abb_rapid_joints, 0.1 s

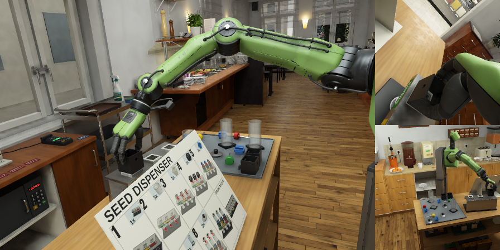R joints -48 126 66 29 101, 574 -546 195, 9 -20 -97, 93 38 1, 51, tips 15 12 124, 24 78 125, 6 78 125, -10 42 56. Torso joints 743. Base. Camera 839 188 519, -53 -79 -30, -81 57 -8
MoveAbsJ [-48.2,126.0,66.0,28.6,100.8], vmax, fine, tool0;
g_MoveTo 50.9;
Set_thumb [15.1,12.4,124.3];
Set_index [23.6,78.4,125.5];
Set_middle [6.4,78.2,125.3];
Set_ring [-10.0,42.4,55.8];
Set_torso [742.5];
Set_base [0.0,0.0,0.0];

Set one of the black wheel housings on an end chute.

MoveAbsJ [-48.3,126.0,66.0,28.5,100.7], vmax, fine, tool0;
g_MoveTo 36.5;
Set_thumb [16.1,35.3,120.3];
Set_index [23.6,68.4,124.5];
Set_middle [6.1,65.6,122.1];
Set_ring [-10.0,43.4,55.8];
Set_base [-0.1,0.0,0.0];
